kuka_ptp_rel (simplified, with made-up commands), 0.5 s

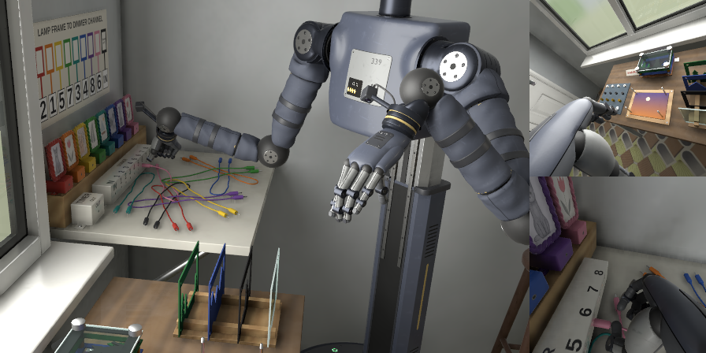R joints 7 14 44 91 -35 -87 105, 317 -679 43, 28 -37 -88, -81 -58 -1, 7, tips 17 31 107, 18 63 108, 7 43 73, -10 41 64, -21 38 57. L joints 17 45 2 139 45 -107 33, 422 292 261, 0 0 -100, -100 0 0, 96, tips 15 12 123, 21 -106 124, 4 -106 125, -13 -107 122, -28 -104 102. Torso joints 754. Base. Camera 1150 934 646, -59 -74 -34, -79 61 5

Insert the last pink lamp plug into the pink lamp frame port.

R: PTP_REL {A1 12.75, A2 2.05, A3 3.51, A4 -12.02, A5 -12.66, A6 -13.84, A7 22.27}
R: GRIP(7.0)
R: SET_middle({middle_x 0.0, middle_y -0.5, middle_z 1.0})
R: SET_ring({ring_x 0.1, ring_y -0.2, ring_z 1.9})
R: SET_little({little_x -0.6, little_y 0.4, little_z 2.4})
L: PTP_REL {A1 -0.06, A2 0.03, A3 0.14, A4 0.11, A5 0.09, A6 -0.05, A7 0.02}
SET_base({forward -0.2, left 0.0, turn_left -0.05})
